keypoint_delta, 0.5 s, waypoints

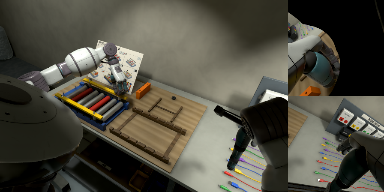R 340 474 375, 0 100 0, 72 0 70, 119, tips 21 -14 152, 30 130 154, 6 130 155. L -120 668 949, 0 100 0, -68 0 74, 12, tips 30 -42 152, 31 -73 153, 5 -77 154. Base. Camera 795, 3 59 81, 100 -6 0

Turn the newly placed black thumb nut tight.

R502501501499500500499500500t500500500 L503500503492500497508500501t500503501i500498500m500499500 B500500500
